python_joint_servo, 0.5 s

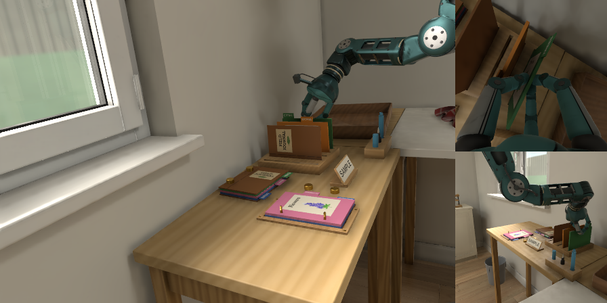R joints 16 18 75 48 -83 59, 581 -34 113, 50 3 -86, 4 -100 -1, 1, tips 0 -12 152, 6 4 150, -6 3 151. Torso joints 811. Base. Camera 104 997 374, 60 -75 -28, -80 -59 -12
arm.servo_j([0.279, 0.321, 1.304, 0.835, -1.447, 1.022])
arm.gripper.move(0.001)
arm.move_thumb(0.000, -0.012, 0.152)
arm.move_index(0.006, 0.004, 0.150)
arm.move_middle(-0.006, 0.003, 0.151)
torso.move(0.811)
base.move(0.000, 0.000, 0.000)

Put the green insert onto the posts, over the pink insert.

arm.servo_j([0.274, 0.322, 1.490, 0.814, -1.569, 1.159])
arm.gripper.move(0.003)
arm.move_thumb(0.000, 0.006, 0.141)
arm.move_index(-0.006, -0.006, 0.141)
arm.move_middle(0.010, -0.010, 0.138)
